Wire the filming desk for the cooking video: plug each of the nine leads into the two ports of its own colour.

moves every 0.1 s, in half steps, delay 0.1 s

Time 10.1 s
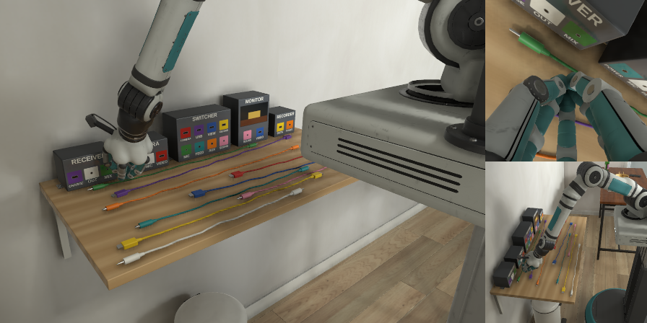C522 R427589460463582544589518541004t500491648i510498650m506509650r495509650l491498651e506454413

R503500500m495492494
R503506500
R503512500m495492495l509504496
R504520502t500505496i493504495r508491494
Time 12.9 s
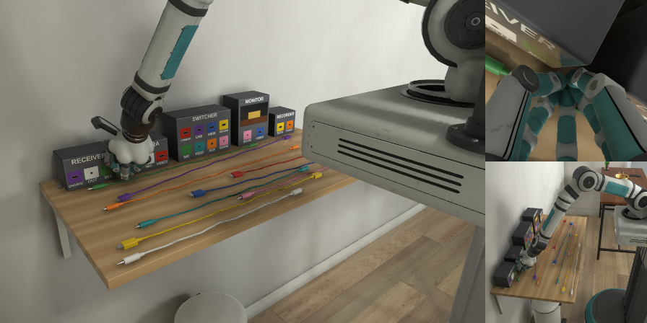C522 R424594472464582544590518541004t500487646i513495650m508507651r497506650l488499651e505461420

R504510502t500506496i486507488m489485490r511485490l517506490
R510506494i485508490m487485491r510485491l517506491
R517504483i486508492l516507492
R527502470m484486490l516507492
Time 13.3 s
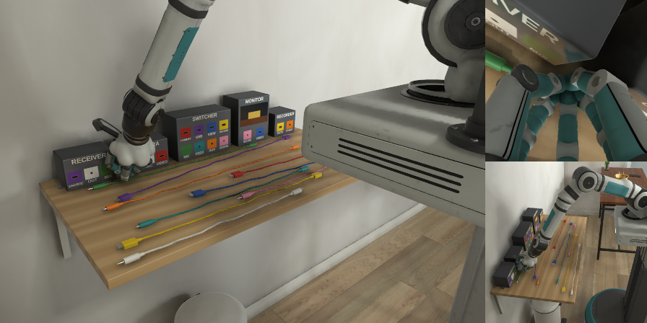C522 R425595471464582544590518541002t500489644i510495646m511505651r501503648l493497649e505462420

R533500462t500505498i485508492
R532502464r506487493l515507491
R526500469i485508491m483486489l516507491
R517496480
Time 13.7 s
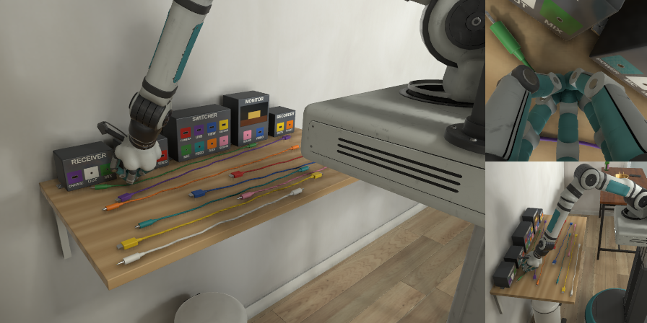C522 R431595465463582544590518541003t500488645i509495648m511505651r501503648l493497650e505458418

R510488491m485484489
R507472496t500502499i491505494m489490492r502493496l510504493
R507458493t500495501i503502498m497502495r494504499l497500496
R515454484t500491502i510499499m502509495r488513499l488497497
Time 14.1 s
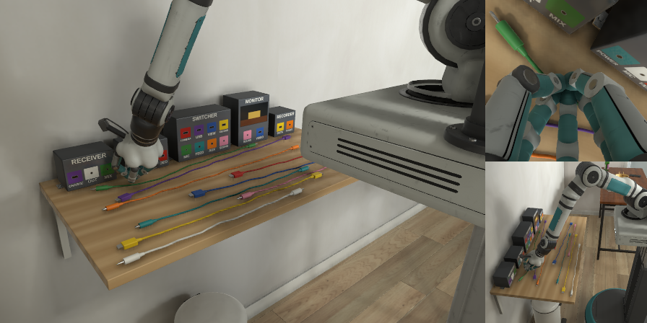C522 R432591463464582544590518541003t500488645i509495647m511506651r500504649l492497650e507455416

R523454474t500491502i511499500m503510496r486515501l489497497
R524460473m502508497r490511499
R520470477t500498500m501505500
R512484487m500503500
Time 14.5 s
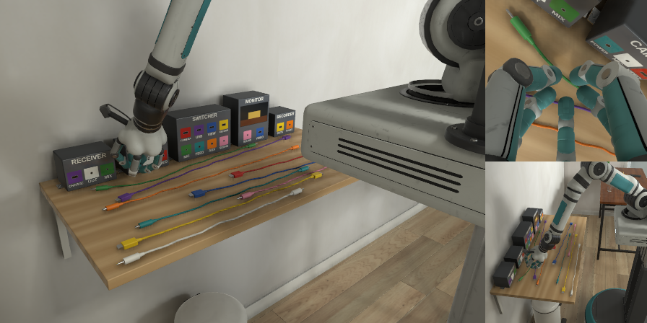C522 R436582458463582544589518541025t500479647i519494647m513515646r488516647l481494647e511446413

hold
hold
R504498502i500500499
hold
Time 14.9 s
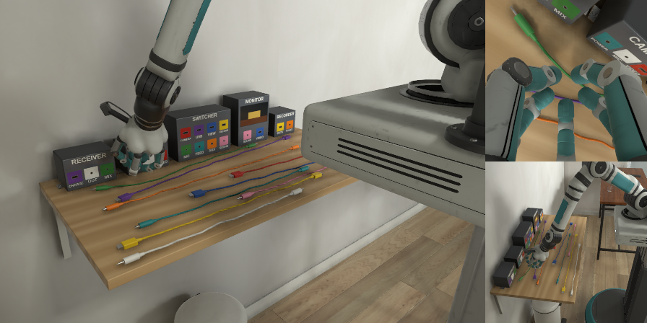C522 R437581457464582544590518541026t500479646i520494647m513517646r487517646l480494647e512444411

hold
R503496500500498500500
R500496500499496499500
R500494500497490497500
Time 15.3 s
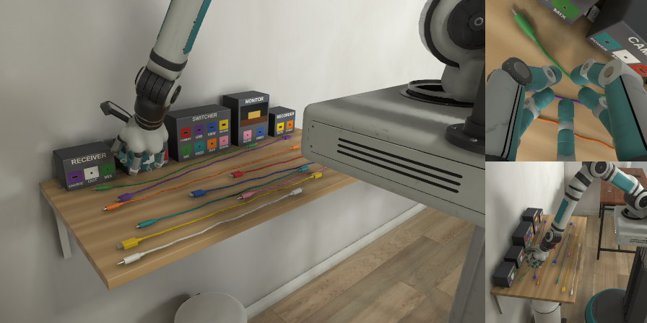C522 R437581457463582544589518542026t500479646i520494646m513517646r487517646l480494647e513444412

R500494503495484497500
R497496505492476497500
R493498507490468498500
R493500507486464502500
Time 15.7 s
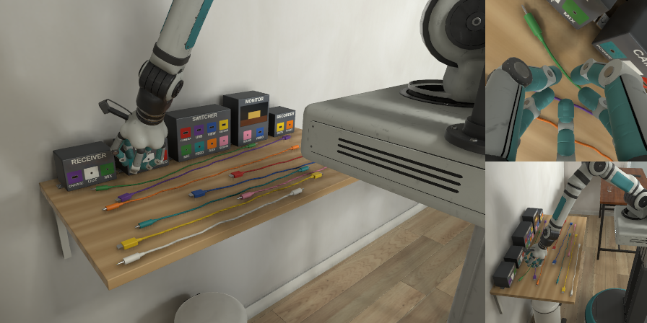C522 R435580458460585534583517553026t500479646i520494646m513517646r487517646l480494647e514443414

R495502507484462503500
R497504505490466504500
R496502504498468504500
R493504504501468507500
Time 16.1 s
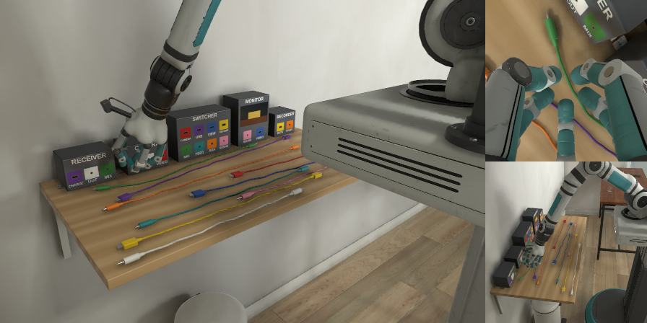C522 R433581459453587515566523571026t500479646i520494646m513517646r487517646l480494647e516444421

R494504505499468511500
R495506507499468514500
R495506507500468516500
R496506504505472517500
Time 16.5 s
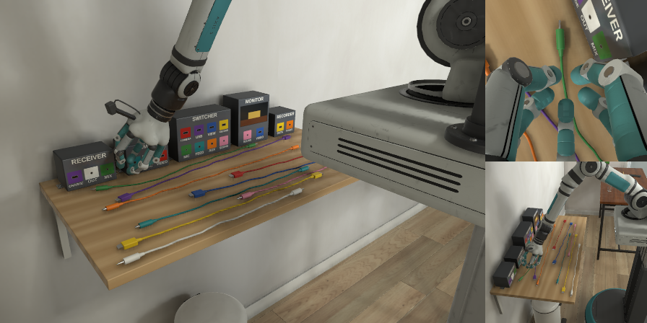C522 R431583460443582503545528585026t500479646i520494646m513517646r487517646l480494647e517447426

R494506502506476519500
R494506502509478522500
R496508504511478522500
R497508503512482519500
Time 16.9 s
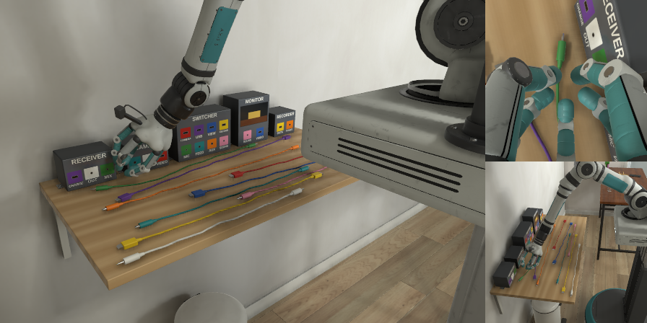C522 R429584460432573496525528593026t500479646i520494646m513517646r487517646l480494647e517451431

R496508501510486515500
R497504500508490512500
R500504500507496507500
hold
